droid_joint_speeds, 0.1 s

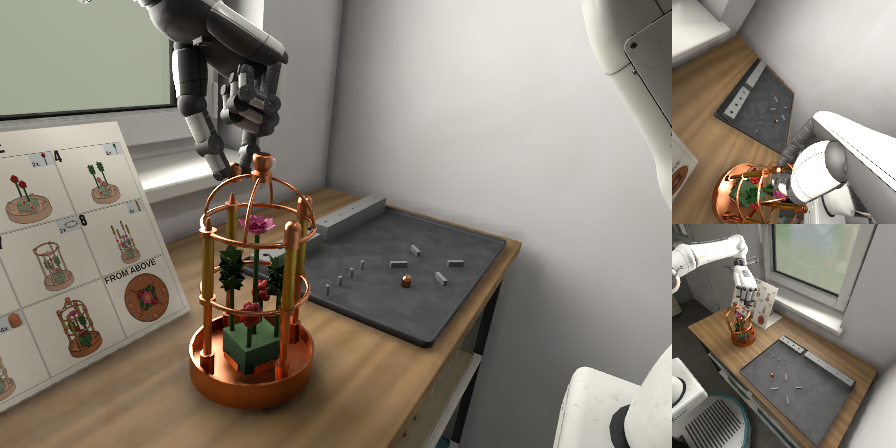R joints -14 35 61 -86 149 49, 609 53 259, -26 10 -96, -26 -97 -3, 3, tips 21 49 177, 23 82 178, 9 64 89, -14 61 80, -32 60 72. Torso joints 466. Base. Camera 228 486 412, 44 -82 -36, -86 -51 11

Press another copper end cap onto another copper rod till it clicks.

[0.01, 0.01, 0.03, 0.08, -0.09, 0.09, 1.00, 0.000, 0.000, 0.000, 0.000, 0.000, 0.000, 0.000, 0.000, 0.000, 0.000, 0.000, 0.000, 0.000, 0.000, 0.000, 0.000, 0.000, 0.000, 0.00]
